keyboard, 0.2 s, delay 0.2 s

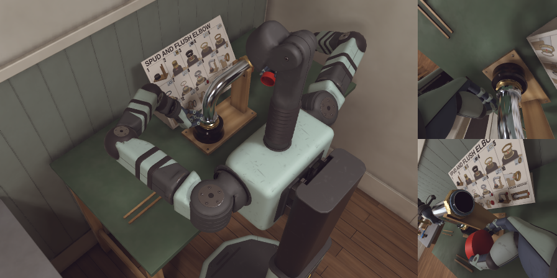R 230 1043 1127, -42 15 -89, -69 59 43, 50, tips 13 7 105, 20 69 105, 5 71 105, -9 36 47. L -47 1064 951, 66 34 66, -15 -81 56, 0, tips 13 -33 105, 17 -43 106, 4 -42 105, -10 -42 102. Base. Camera 2013, 0 79 62, 100 0 0

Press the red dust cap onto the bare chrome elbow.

R> a6 r17 w32 k5 e7 l2 x15 L> thumb 1 -2 -1 index -1 1 0
